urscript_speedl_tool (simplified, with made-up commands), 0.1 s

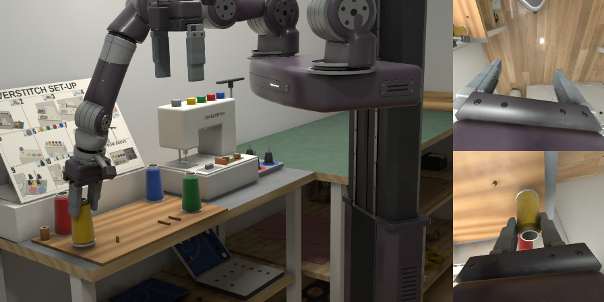R -344 432 1338, -22 96 17, -61 0 -79, 42. L -88 105 1088, 0 100 0, 63 0 -78, 94. Base. Camera 537, -1 23 97, 100 3 0

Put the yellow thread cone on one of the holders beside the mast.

right: speedl(in_tool([-0.030, -0.126, -0.095, -0.04, 0.09, -0.04]), a=5)
right: rq_move(159)
left: speedl(in_tool([0.000, 0.000, 0.000, 0.00, 0.00, 0.00]), a=5)
left: rq_move(0)
set_base([0.000, 0.000, 0.00])
